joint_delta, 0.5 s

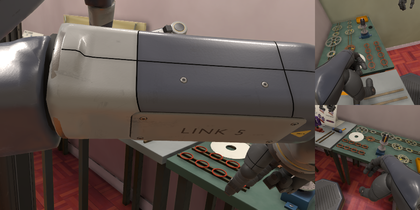R joints 95 54 -92 94 98 -79 -36, 355 -281 177, -31 36 -88, 76 65 0, 34, tips 15 22 124, 24 71 125, 6 72 126, -10 41 66, -21 40 59. L joints 78 29 -56 93 72 -105 -37, 369 261 181, -33 -34 -88, -72 69 1, 14, tips 18 -27 106, 17 -67 108, 6 -44 74, -10 -40 66, -21 -39 60. Torso joints 694. Base. Camera 176 -600 390, 13 95 -30, 99 -10 9

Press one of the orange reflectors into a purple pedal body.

R498500500500499501502501t500500500i500501500m500500500r500500499l500500500 L500500501498501501499500i501500500m500500500r500500500l500500500 B504486470
